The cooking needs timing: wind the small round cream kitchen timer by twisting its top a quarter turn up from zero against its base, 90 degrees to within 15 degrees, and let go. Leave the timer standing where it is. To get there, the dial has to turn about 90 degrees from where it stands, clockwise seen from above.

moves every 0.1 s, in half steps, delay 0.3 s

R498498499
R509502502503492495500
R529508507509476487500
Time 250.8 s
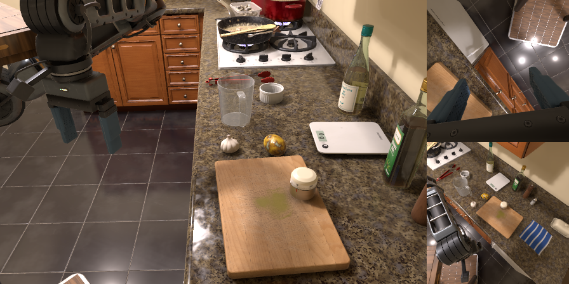C534 R442586377502600494409504541094e455546467

R553516511514460476500e491470488
R572522516516446467500e500482477
R585526517515436461500e497474474
R589526516509434456500e503484470
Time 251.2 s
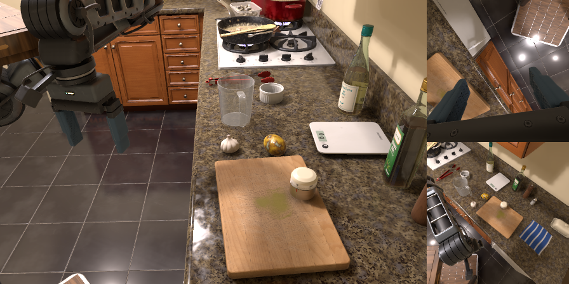C534 R447588378508600499405508531094e454544467

R591522515504434453500e511500470
R593522515500436452500e511500470
R593522515496438452500
R592522513491438451500
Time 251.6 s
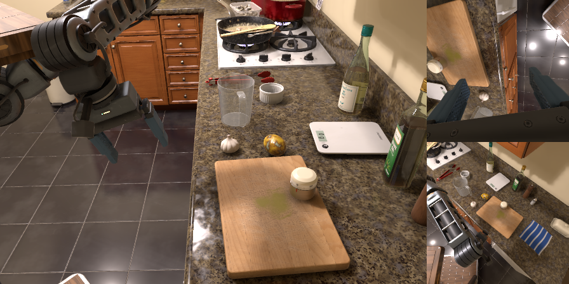C534 R465594381532593517407534488094e454539461

R594524513484440448500
R594524513480444447500
R597524514476444448500
R596524512472446449500
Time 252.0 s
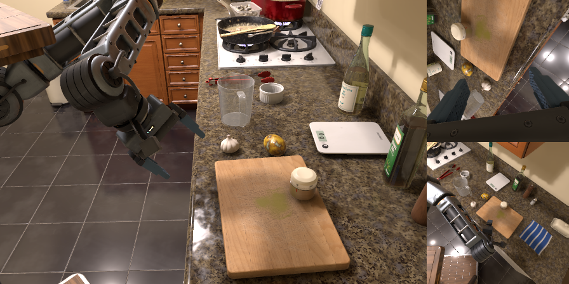C534 R485599384550580532438559449094e456539455

R594528513466448449500
R595532514464450448500
R595536516460452450500e523552492
R592538519457454453500e520554499
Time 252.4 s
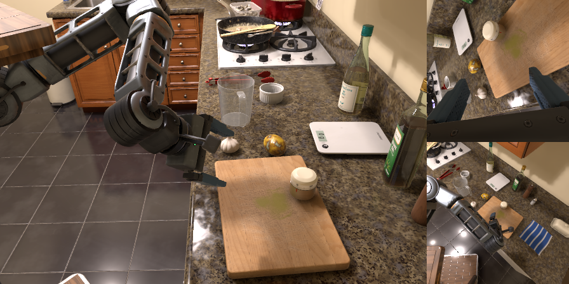C534 R506605387562567542488561422094e460544449

R583540524457458455500
R570540523461464461500
R555536521465472470500
R538528517472478478500
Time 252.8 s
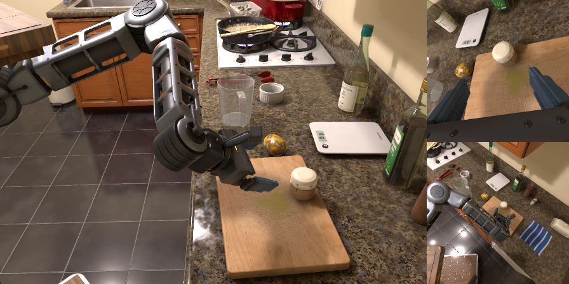C534 R526613391567558546534531411094e465555448

R521518511482486486500
R508506506
hold
hold
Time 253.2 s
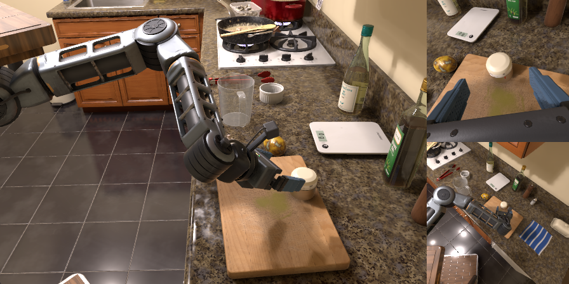C534 R537621395568556547555502417094e467566449

R498496499
hold
hold
R495492497
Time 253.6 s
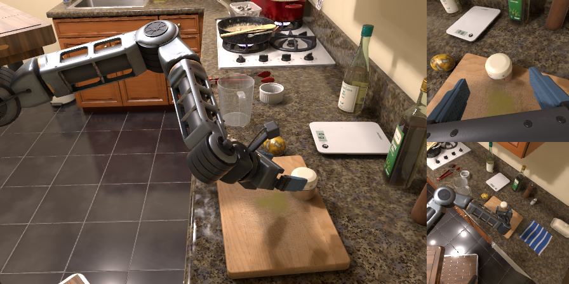C534 R538621395569555547556500417094e467567450

hold
hold
hold
R514508513
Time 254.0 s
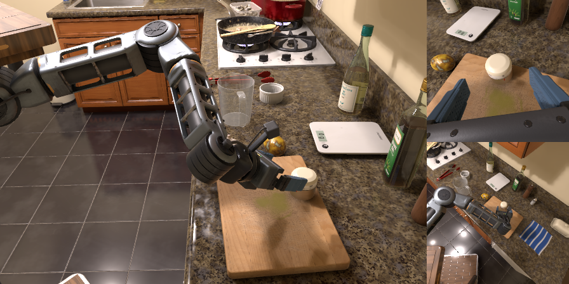C534 R537621395569555547556500417094e467567450

R531522525
R546536535
R549540537
R544534534
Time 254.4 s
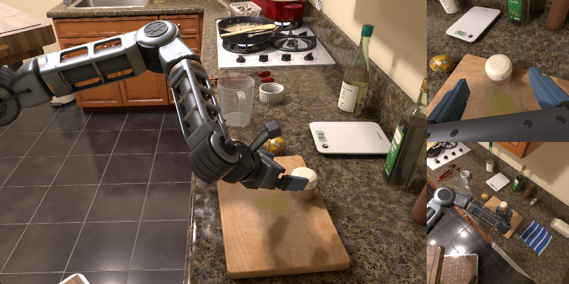C534 R540623397569555547556500417094e467568450

R534524526
R523516519
R516510512
R507504504
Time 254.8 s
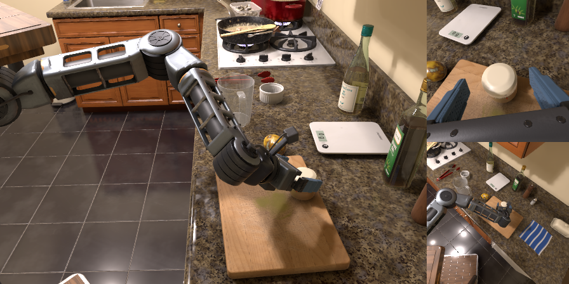C534 R550631404569556547556500417094e468573452

hold
R498496499
hold
R498496501500500500460
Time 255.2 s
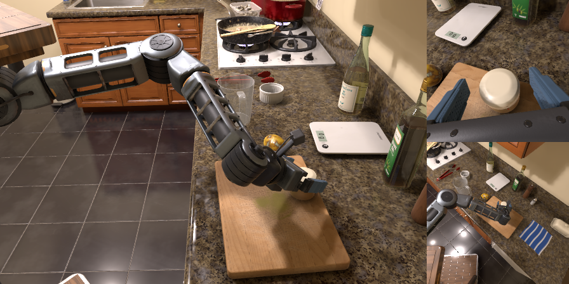C534 R553633406569556547556500417094e468576453

R498496501500500500460
R496496499500500500460
hold
R498496501499500498464
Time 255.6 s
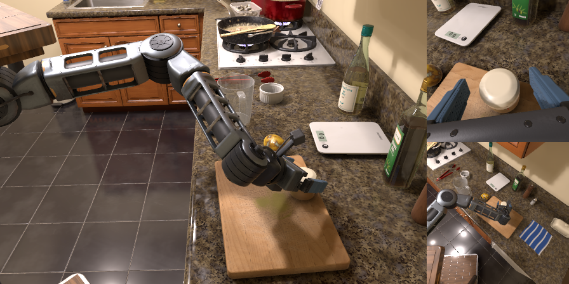C534 R553633406569556547556500417094e468576453

hold
R498496501500500500500
hold
hold
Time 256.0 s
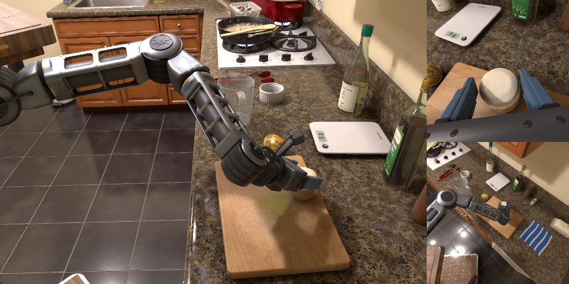C534 R553633406569555547556500417063e468576453

R498502499
R498508499
R498510499500508500500
R498510499501518502500
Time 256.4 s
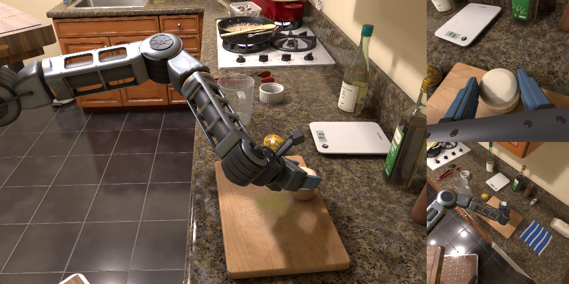C534 R553633406569555547556500417061e468576453

R498510499499528502500e487488538
R499510496499536504500
R499512496499540504500
R497512495499540504500
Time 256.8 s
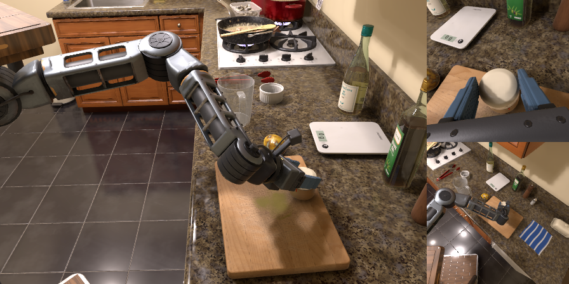C534 R553633406573554541549500413061e467576455

R497512495499540504500
R497512495499540504500
R497512495501540504500e475492548
R497512495501540504500
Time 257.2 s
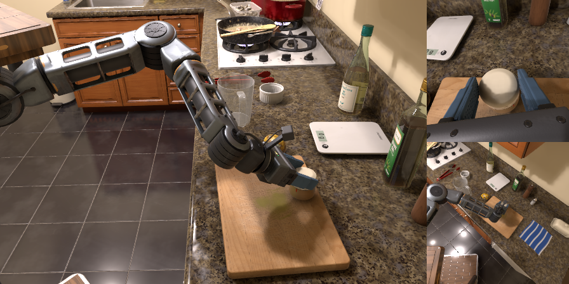C534 R553633405582554519523500403061e463572466

R496514493499542504500
R494514493502542506500
R494514493502540506500e480488528
R494514493502540506500e483482521
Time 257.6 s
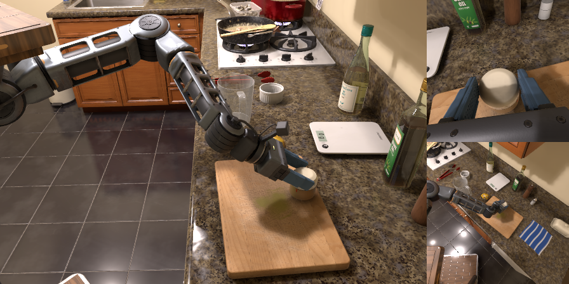C534 R554633405584554495494500400061e458571477

R494514493501540504500e487476512
R492516494501540504500e489476507
R492516494502540506500e493470498
R492516494503540505500
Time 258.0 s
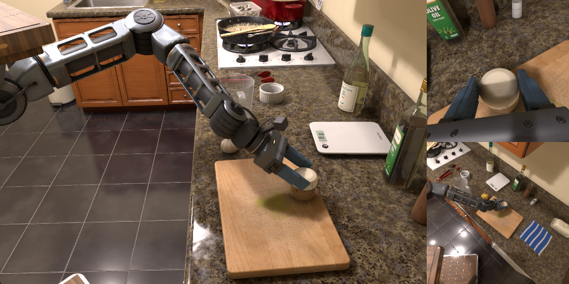C534 R554633404579554471465500406061e453569484

R493516496503540503500
R493514496503540503500
R493514498503540503500e522448434
R493514498505538503500e523474444
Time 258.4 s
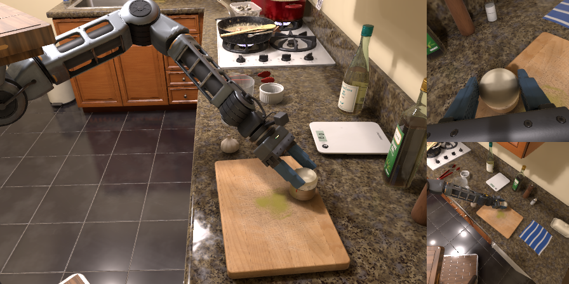C534 R553633403567554449439500420061e451562485

R493514498505532503500
R494514500505522503500
R494514500505512503500
hold
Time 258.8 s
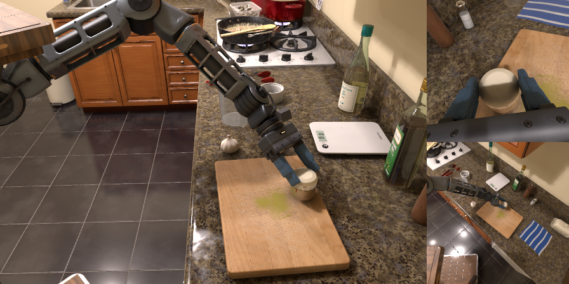C534 R553633403550554432419500441061e454552474

hold
R494506502
R494500502502500501515
hold
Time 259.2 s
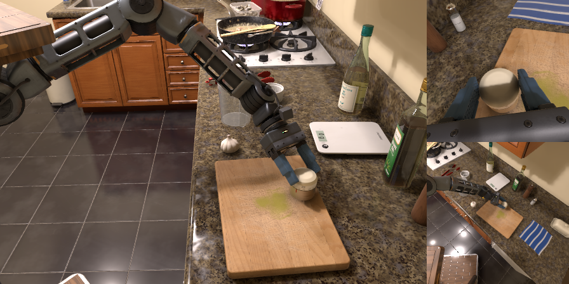C534 R553633402544554429415500447061e456551470

R496500499
hold
hold
hold
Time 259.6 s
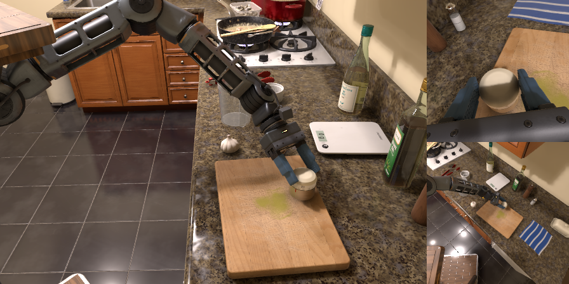C534 R552633403544554429415500447061e456551470

hold
Re498508509
Re496516518
Re496522524
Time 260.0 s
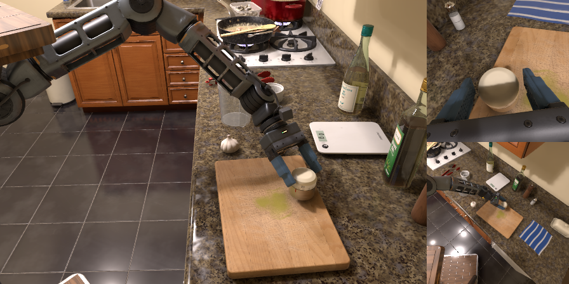C534 R552633403544555429415500447076e456550470

Re496522524
R493492506500500500518e495514522
R484484519e486496524
R476474535e475480529
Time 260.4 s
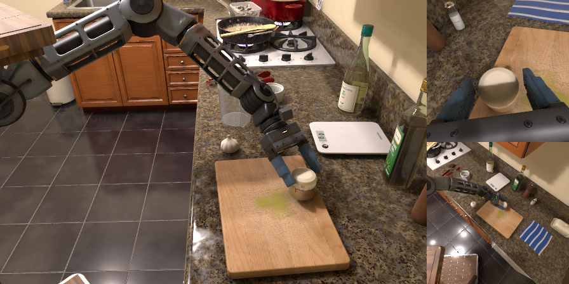C534 R552633403544555429415500447076e455553473

R466464552e464470536
R460460560e455466543
R457458563
R459464556
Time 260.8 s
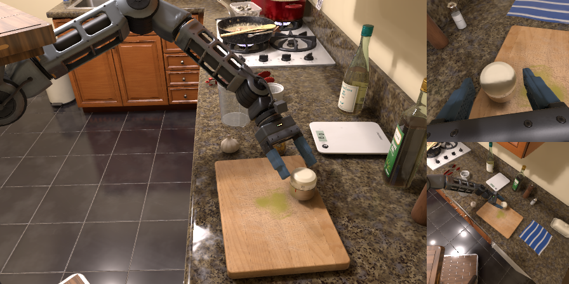C534 R549630408544555429415500447079e452552478

R467470546e462484535
R479480530e474498527
R489488515e488502516
hold
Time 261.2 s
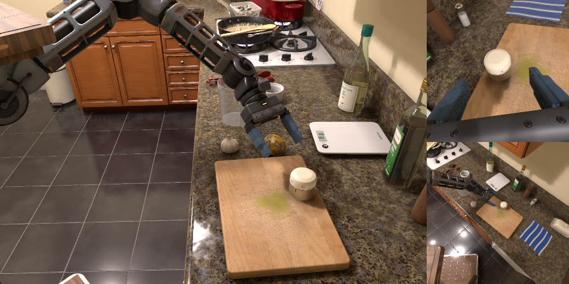C534 R541622421544555429415500447094e442545487

hold
hold
hold
hold
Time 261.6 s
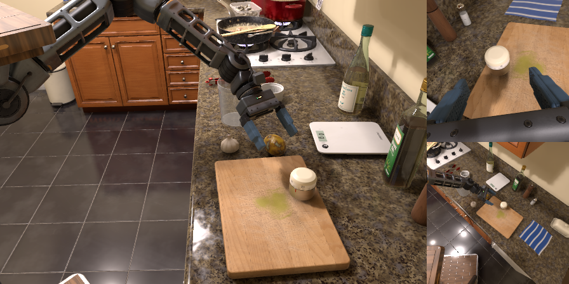C534 R539621424544555429415500447094e438544491

hold
hold
hold
hold
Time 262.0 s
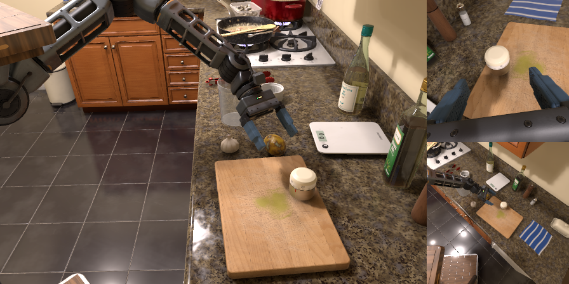C534 R539621424544555429415500447094e438544491

hold
hold
hold
hold
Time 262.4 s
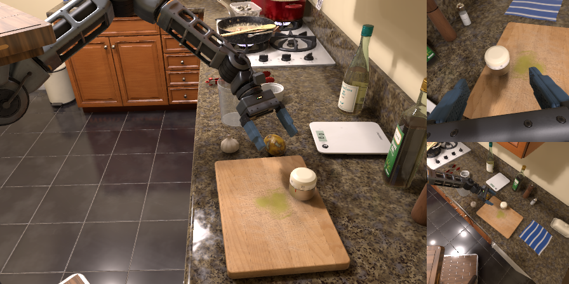C534 R539621424544555429415500447094e439544491

hold
hold
hold
hold
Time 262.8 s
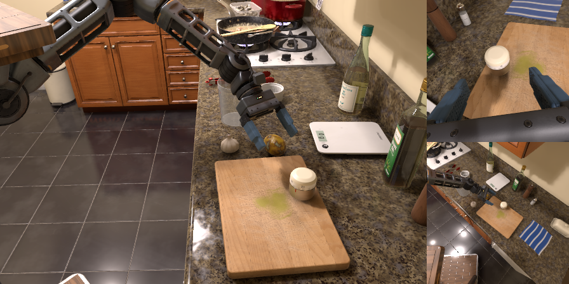C534 R539621424544555429415500447094e439544491

hold
hold
hold
hold
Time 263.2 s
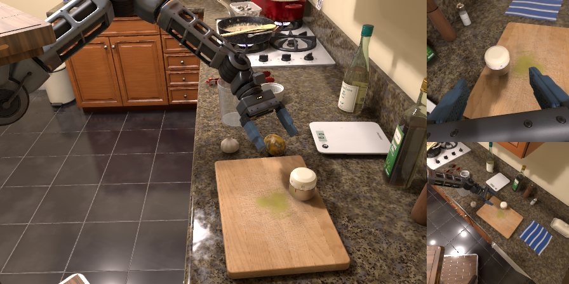C534 R539621424544555429415500447094e439544491

done
